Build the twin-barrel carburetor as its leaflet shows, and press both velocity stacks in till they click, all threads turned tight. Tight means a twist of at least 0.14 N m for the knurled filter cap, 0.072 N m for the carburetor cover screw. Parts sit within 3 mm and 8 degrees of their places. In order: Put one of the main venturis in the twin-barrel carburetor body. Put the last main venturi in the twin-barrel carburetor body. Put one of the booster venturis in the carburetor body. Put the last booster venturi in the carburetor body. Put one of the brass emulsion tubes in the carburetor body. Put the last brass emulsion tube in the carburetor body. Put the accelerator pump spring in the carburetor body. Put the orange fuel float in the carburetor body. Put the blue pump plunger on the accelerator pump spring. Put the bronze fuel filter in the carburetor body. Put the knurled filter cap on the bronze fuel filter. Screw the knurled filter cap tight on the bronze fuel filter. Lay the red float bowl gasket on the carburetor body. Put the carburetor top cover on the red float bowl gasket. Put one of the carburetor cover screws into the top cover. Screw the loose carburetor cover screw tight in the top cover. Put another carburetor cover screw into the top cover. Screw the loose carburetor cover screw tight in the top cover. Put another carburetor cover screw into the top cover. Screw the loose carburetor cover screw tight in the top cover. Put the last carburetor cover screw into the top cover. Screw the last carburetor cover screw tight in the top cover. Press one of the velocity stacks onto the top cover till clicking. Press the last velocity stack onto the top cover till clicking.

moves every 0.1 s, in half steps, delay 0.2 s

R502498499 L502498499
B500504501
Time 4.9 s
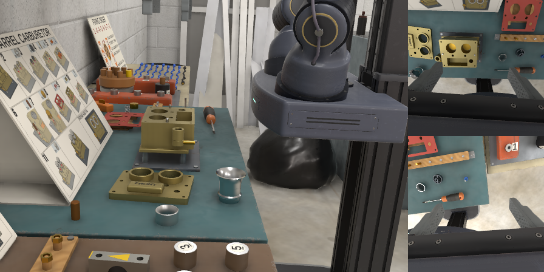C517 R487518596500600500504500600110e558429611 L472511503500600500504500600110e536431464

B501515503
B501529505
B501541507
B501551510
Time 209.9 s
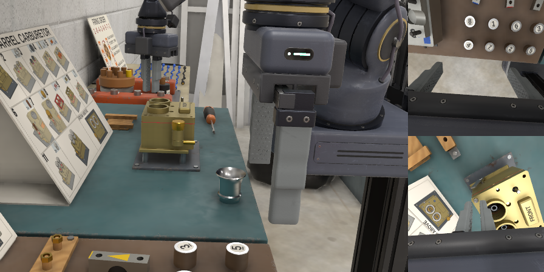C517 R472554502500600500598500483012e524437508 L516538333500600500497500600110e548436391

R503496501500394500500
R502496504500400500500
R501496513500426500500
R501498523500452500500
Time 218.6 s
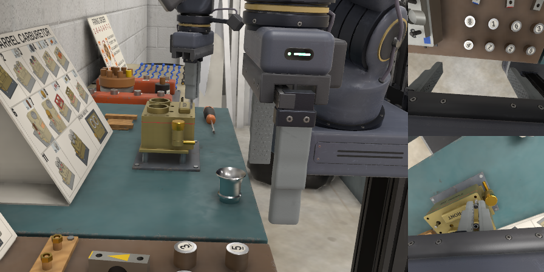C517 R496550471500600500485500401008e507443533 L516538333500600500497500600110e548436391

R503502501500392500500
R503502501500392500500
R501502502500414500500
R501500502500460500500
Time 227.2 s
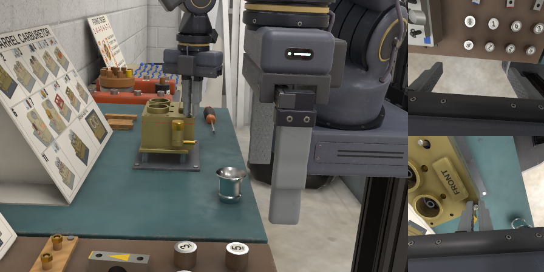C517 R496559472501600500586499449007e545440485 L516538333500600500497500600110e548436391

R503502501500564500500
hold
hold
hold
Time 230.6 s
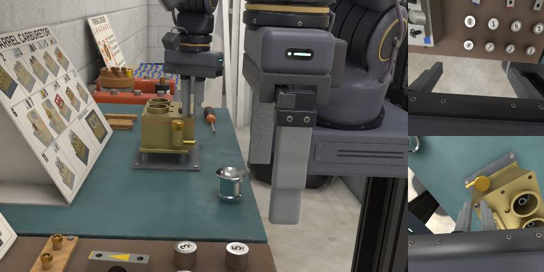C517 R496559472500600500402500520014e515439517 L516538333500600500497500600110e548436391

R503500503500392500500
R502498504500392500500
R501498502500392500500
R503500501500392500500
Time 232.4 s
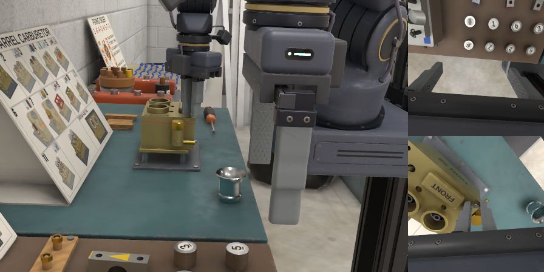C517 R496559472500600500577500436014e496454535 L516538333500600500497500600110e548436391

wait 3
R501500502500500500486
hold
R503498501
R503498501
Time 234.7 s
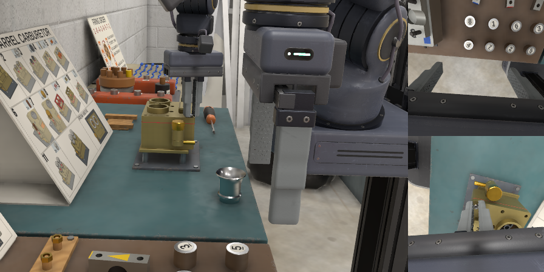C517 R496560472500600500401500485008e512441520 L516538333500600500497500600110e548436391

R503498503500608500500
R503498503500606500500e535488464
R505498502500608500500
R505498502499608498500
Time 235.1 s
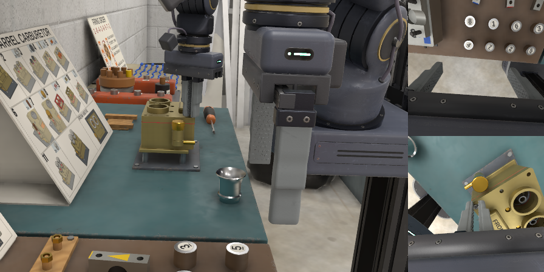C517 R496560472500600500422500563008e519438513 L516538333500600500497500600110e548436391

R505498502499608498500
R505498502499606498500
R505498502500608500500
R505498502502606499500
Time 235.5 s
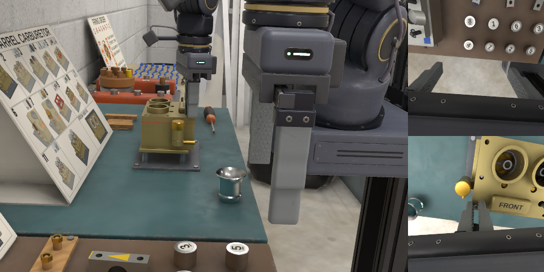C517 R496560472500600500494500600008e526436506 L516538333500600500497500600110e548436391

R504498500499606498500
R504498500499606498500
R504498500500608500500
R504498500500606500500
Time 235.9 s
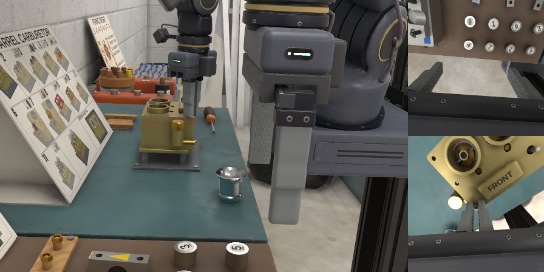C517 R496560472500600500569500572008e533437498 L516538334500600500497500600110e548436391

R504498500500608500500
R504498500500606500500
R504498500498606501500
R504498500498608501500
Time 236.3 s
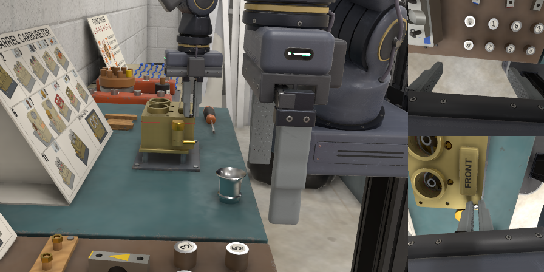C517 R496560472500600501600500499008e540439490 L516538333500600500497500600110e548436391

R504498500500608500500
R503498501500606500500
R503498501500582500500
R503498501500540500500
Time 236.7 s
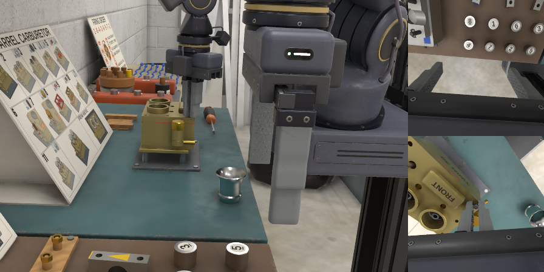C517 R496560472500600500567500426008e548443481 L516538333500600500497500600110e548436391

hold
hold
R503498501500500500510
R503498501500500500507
hold
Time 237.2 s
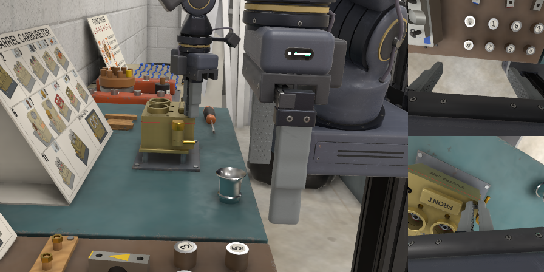C517 R496560472500600500553500415008e550444479 L516538333500600500497500600110e548436391

R503498501
R501498502500492500500
R501498502500454500500
R503498503499414498500
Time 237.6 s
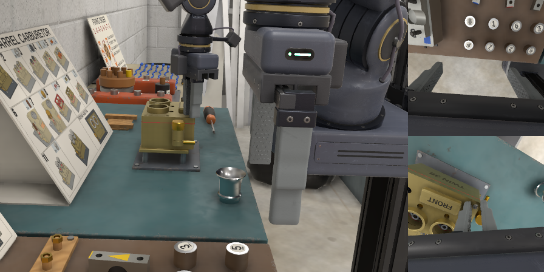C517 R496559471500600500555500416015e550444479 L516538333500600500497500600110e548436391

R502498504499396498500
R501500502500392500500
R501500502498390501500
R503498501500390500500
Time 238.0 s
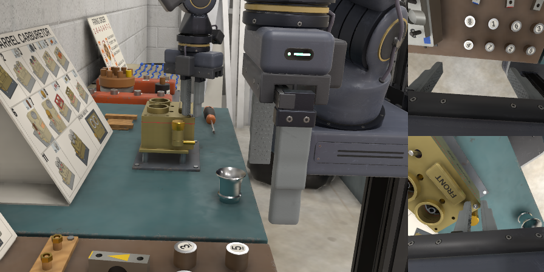C517 R496560472500600500596500474015e543440487 L516538334500600500497500600110e548436391

R503498503500392500500
R501498502500396500500
R501498502500394500500
R503500501500394500500
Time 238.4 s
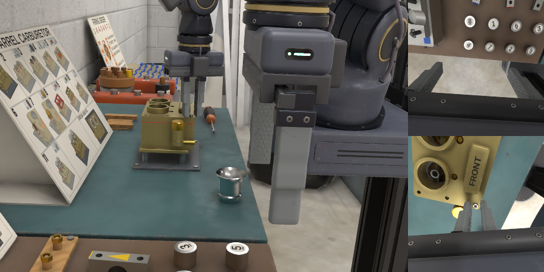C517 R496559472500600500584500554015e535437495 L516538333500600500497500600110e548436391

R503500503500392500500
R502498504500394500500
R501498502500392500500
R501498502500392500500
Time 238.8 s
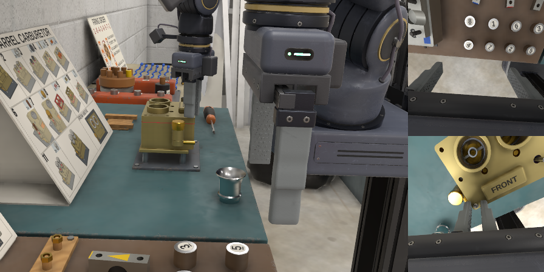C517 R496559472500600500518500598015e528436503 L516538333500600500497500600110e548436391

R503500501500392500500
R503500501500392500500
R501498502500394500500
R501498502500392500500
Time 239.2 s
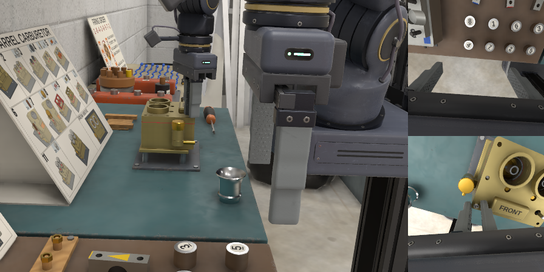C517 R496560472500600500440500580015e521437510 L516538333500600500497500600110e548436391

R503500503500394500500
R503500503500394500500
R503498501500394500500
R501500502500394500500
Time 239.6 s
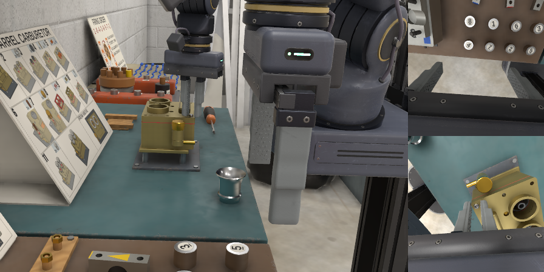C517 R496559472500600500400500509015e514439518 L516538333500600500497500600110e548436391

R501500502500392500500
R503498501500392500500
R503498501500392500500
R501500502500394500500
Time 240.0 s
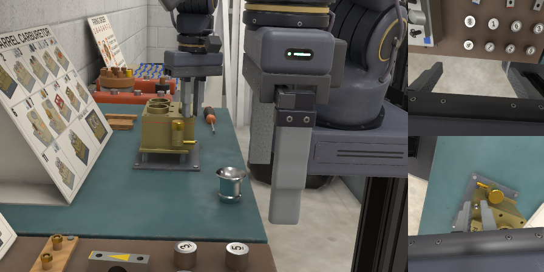C517 R496559472500600500425500433015e508443524 L516538333500600500497500600110e548436391

R501500502500392500500
R503500503500394500500
R503500503500394500500
R503498501500394500500
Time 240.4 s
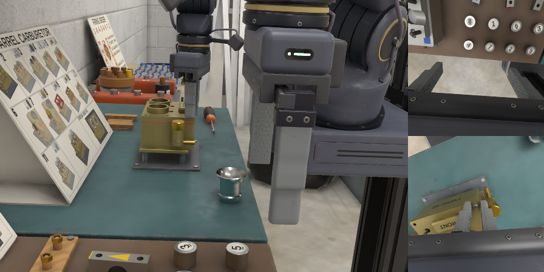C517 R496559472500600500498500400015e502448529 L516538333500600500497500600110e548436391

R501498502498392501500
R501500502498402501500
R503500501500436500500
hold
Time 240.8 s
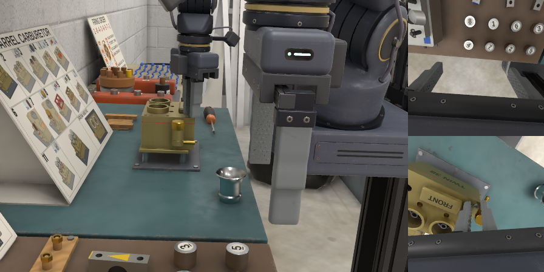C517 R496559472500600500570500428015e497453534 L516538333500600500497500600110e548436391

hold
hold
R502498504500500500485
hold
hold
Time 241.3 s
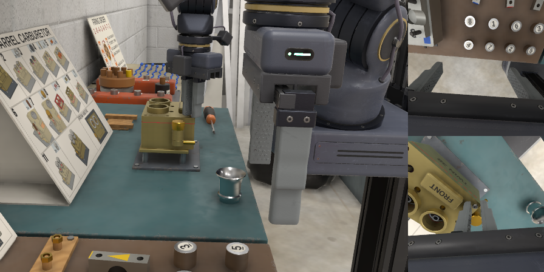C517 R496559472500600500577500436015e496454535 L516538333500600500497500600110e548436391

hold
hold
hold
hold
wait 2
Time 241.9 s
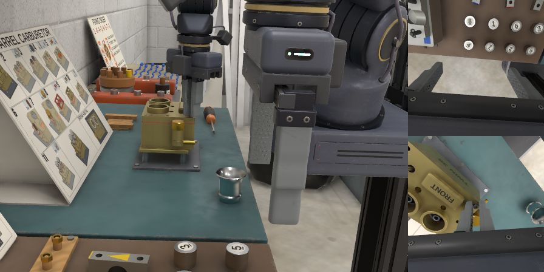C517 R496559472500600500577500436008e496454535 L516538333500600500497500600110e548436391

hold
R503500501500526500500
R503500501500568500500
R503500501498596501500
R503500501498606501500
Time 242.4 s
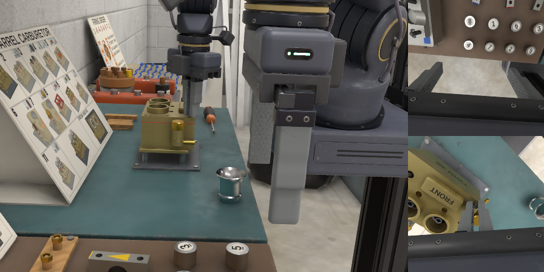C517 R496559472500600500559500419008e497452533 L516538333500600500497500600110e548436391

R503500501500610500500
R503500501500606500500
R503500501500610500500
R503500501500606500500
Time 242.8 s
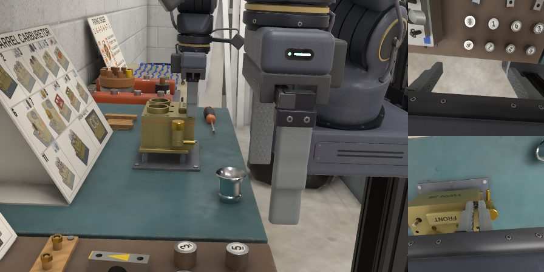C517 R496559472500600500481500402008e503447528 L516538333500600500497500600110e548436391

R503500501500608500500
R503500501500606500500
R503500503500610500500
R503500503500608500500
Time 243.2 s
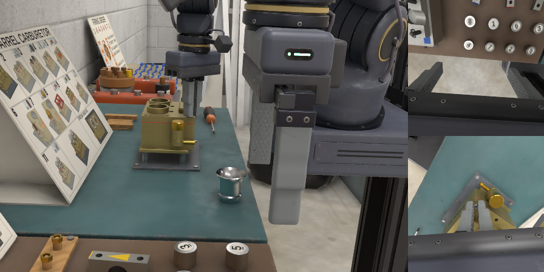C517 R496559472500600500415500447008e509442523 L516538333500600500497500600110e548436391

R503500503500608500500
R503500503500606500500
R503500503500608500500
R503500503500606500500
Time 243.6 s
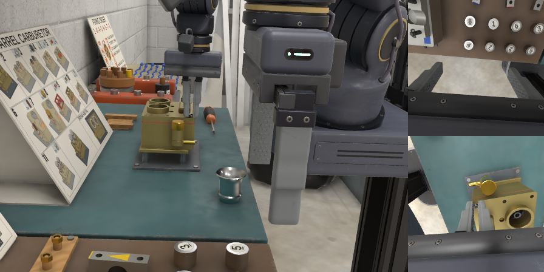C517 R496559472500600500404500527008e515439516 L516538333500600500497500600110e548436391

R505500502499608498500
R505500502499606498500
R505500502500608500500
R505500502500608500500
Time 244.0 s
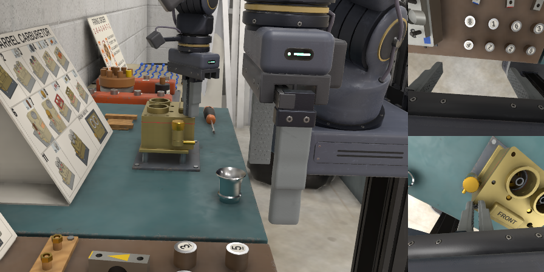C517 R496559472500600500454500589008e522437510 L516538333500600500497500600110e548436391

R505500502499606498500
R505500502499606498500
R504500500500606500500
R504500500500606500500
